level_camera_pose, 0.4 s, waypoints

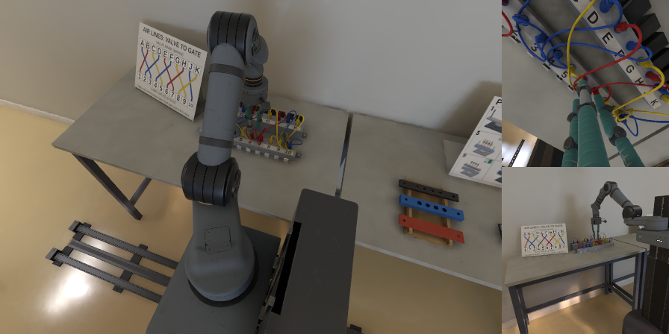R 6 686 678, 0 100 -2, 32 2 95, 30. Base. Camera 797, 0 82 57, 100 0 0
R502672419500600498532502595030 B500500500

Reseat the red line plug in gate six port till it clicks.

R502673419500600499532501595030
